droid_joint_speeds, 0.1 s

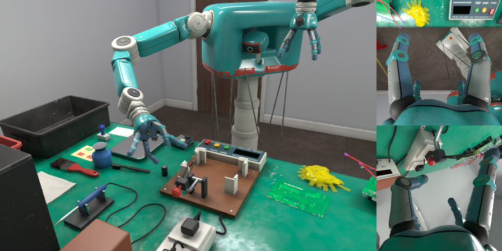R joints 17 78 -36 80 -28 14 89, 551 -549 197, 87 25 -43, 32 38 87, 60, tips 0 -37 123, 91 0 113, 0 36 123, -92 0 112. L joints 106 21 -71 78 -74 95 -10, 417 -35 403, 0 0 -100, 0 -100 0, 126, tips 0 73 123, 73 0 123, 0 -73 123, -73 0 123. Torso joints 510. Camera 1237 -655 592, -88 24 -42, 28 96 -3

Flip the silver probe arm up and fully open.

[-0.01, 0.05, 0.01, 0.03, 0.02, 0.01, 0.02, 0.53, 0.000, 0.000, 0.000, 0.000, 0.000, 0.000, 0.000, 0.000, 0.000, 0.000, 0.000, 0.000, 0.00, -0.01, 0.00, -0.02, 0.00, 0.00, -0.01, 0.00, 0.000, 0.000, 0.000, 0.000, 0.000, 0.000, 0.000, 0.000, 0.000, 0.000, 0.000, 0.000, 0.000]
